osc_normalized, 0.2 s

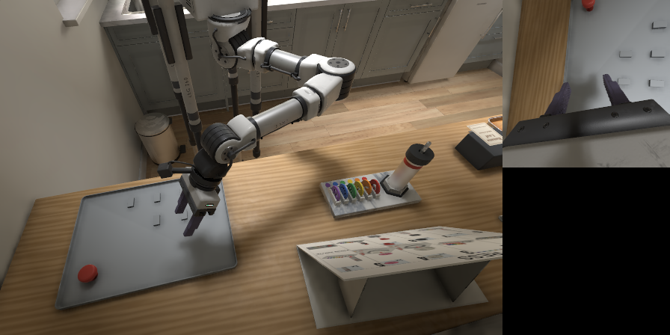R 673 -331 1006, 10 -57 -82, -99 -3 -10, 61. Base. Camera 979 -298 1533, -56 27 -78, 45 89 -1

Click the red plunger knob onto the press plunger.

[-0.056, -0.295, -0.062, -0.080, 0.018, 0.090, -0.11, 0.000, 0.000, 0.000]
